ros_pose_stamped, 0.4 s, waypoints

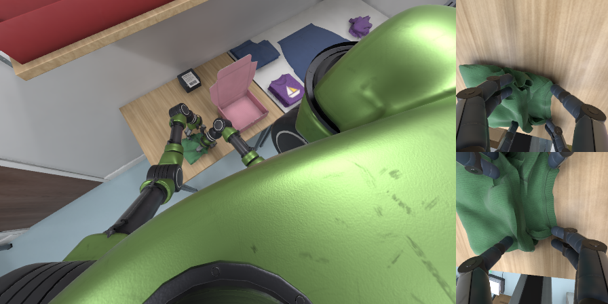R 410 -92 829, 12 21 -97, 1 -98 -21, 61, tips 0 -39 145, 12 39 147, -12 39 147. L 518 -90 829, -11 20 -97, -7 -98 -20, 61, tips 0 39 145, 12 -39 147, -12 -39 147. Base. Camera 76 -30 1700, 26 -18 -95, -56 -83 0
right_pose: {position: {x: 0.4102, y: -0.0924, z: 0.8289}, orientation: {x: -0.993, y: 0.000, z: -0.060, w: 0.105}}
right_gripper: {position: 0.0610}
right_thumb: {thumb_x: 0.0000, thumb_y: -0.0394, thumb_z: 0.1454}
right_index: {index_x: 0.0115, index_y: 0.0389, index_z: 0.1467}
right_middle: {middle_x: -0.0115, middle_y: 0.0387, middle_z: 0.1466}
left_pose: {position: {x: 0.5184, y: -0.0904, z: 0.8294}, orientation: {x: -0.993, y: 0.029, z: 0.057, w: 0.101}}
left_gripper: {position: 0.0613}
left_thumb: {thumb_x: 0.0000, thumb_y: 0.0391, thumb_z: 0.1454}
left_index: {index_x: 0.0115, index_y: -0.0391, index_z: 0.1466}
left_middle: {middle_x: -0.0115, middle_y: -0.0394, middle_z: 0.1469}
base: {forward: 0.0000, left: 0.0000, turn_left: 0.000}

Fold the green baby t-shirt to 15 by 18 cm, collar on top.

right_pose: {position: {x: 0.4102, y: -0.0986, z: 0.8278}, orientation: {x: -0.991, y: 0.001, z: -0.060, w: 0.116}}
right_gripper: {position: 0.0221}
right_thumb: {thumb_x: 0.0000, thumb_y: -0.0177, thumb_z: 0.1412}
right_index: {index_x: 0.0115, index_y: 0.0214, index_z: 0.1438}
right_middle: {middle_x: -0.0115, middle_y: 0.0212, middle_z: 0.1437}
left_pose: {position: {x: 0.5185, y: -0.0964, z: 0.8280}, orientation: {x: -0.992, y: 0.029, z: 0.057, w: 0.112}}
left_gripper: {position: 0.0084}
left_thumb: {thumb_x: 0.0000, thumb_y: 0.0111, thumb_z: 0.1392}
left_index: {index_x: 0.0115, index_y: -0.0154, index_z: 0.1425}
left_middle: {middle_x: -0.0115, middle_y: -0.0158, middle_z: 0.1428}
